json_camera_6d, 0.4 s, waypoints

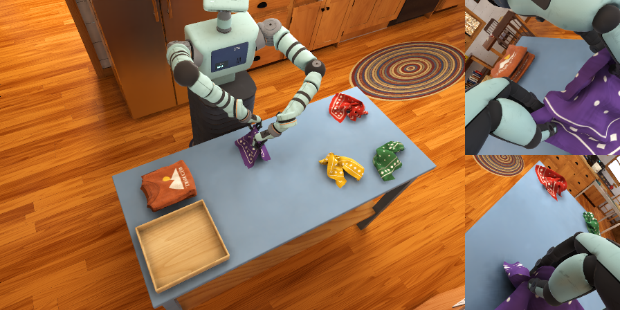R 100 -126 1483, -2 57 82, 98 -17 14, 1, tips 13 33 103, 18 46 104, 4 47 105. L 123 -42 1426, -3 57 82, 98 -16 15, 1, tips 13 -34 103, 17 -48 105, 3 -47 104. Base. Camera 2098, 3 -57 -82
{"right": {"position": [0.100, -0.126, 1.483], "rotation": [-0.220, -0.805, 0.551, 0.975, -0.169, 0.143], "gripper": 0.001, "thumb": [0.013, 0.033, 0.103], "index": [0.018, 0.046, 0.104], "middle": [0.004, 0.047, 0.105]}, "left": {"position": [0.123, -0.042, 1.426], "rotation": [-0.219, -0.807, 0.549, 0.975, -0.162, 0.152], "gripper": 0.001, "thumb": [0.013, -0.034, 0.103], "index": [0.017, -0.048, 0.105], "middle": [0.003, -0.047, 0.104]}, "base": [0.000, 0.000, 0.000]}

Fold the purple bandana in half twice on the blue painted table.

{"right": {"position": [0.102, -0.139, 1.463], "rotation": [-0.222, -0.809, 0.544, 0.975, -0.170, 0.145], "gripper": 0.000, "thumb": [0.015, 0.048, 0.096], "index": [0.017, 0.035, 0.100], "middle": [0.003, 0.042, 0.102]}, "left": {"position": [0.125, -0.055, 1.405], "rotation": [-0.220, -0.811, 0.542, 0.975, -0.159, 0.157], "gripper": 0.000, "thumb": [0.015, -0.050, 0.096], "index": [0.017, -0.035, 0.100], "middle": [0.004, -0.043, 0.102]}, "base": [0.000, -0.001, 0.000]}
